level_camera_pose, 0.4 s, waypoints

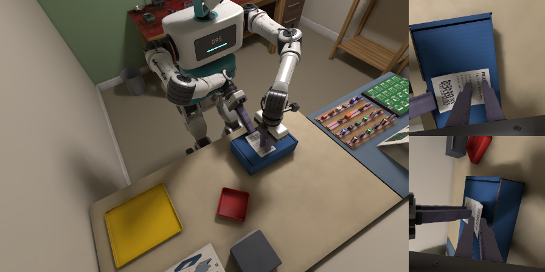R 128 722 546, 42 52 -75, -25 86 45, 11. L 177 737 467, 0 100 -1, 48 -1 -88, 22. Base. Camera 824, -8 80 59, 99 10 0
R532680387542552425475586545011 L544684367500600499548499412022 B500500500

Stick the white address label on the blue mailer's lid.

R517671381533572439465569563017 L543683368499600499548500412022
